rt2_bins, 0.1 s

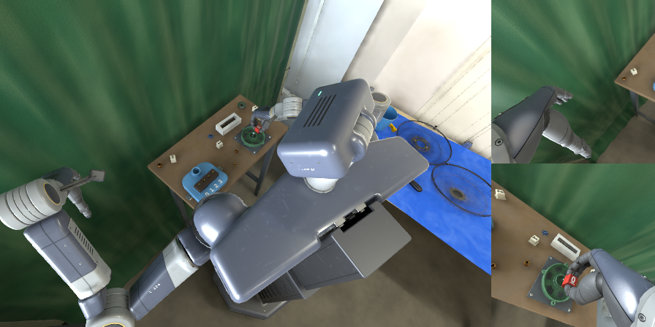R 444 -184 116, 0 0 -100, 97 22 0, 16, tips 15 31 124, 24 62 126, 6 62 125, -10 41 58, -22 41 53. L 354 475 326, 0 0 -100, -100 0 0, 96, tips 15 12 123, 21 -106 124, 4 -106 125, -13 -107 122, -28 -104 102. Base. Camera -63 297 956, 39 -34 -86, -53 -84 9

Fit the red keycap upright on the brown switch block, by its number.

0 123 147 128 128 128 130 253 128 128 128 128 128 128 128 128 128 128 128 128 128 128 128 128 128 128 128 128 128 0 128 128 128 128 128 128 128 128 128 128 128 128 128 128 128 128 128 128
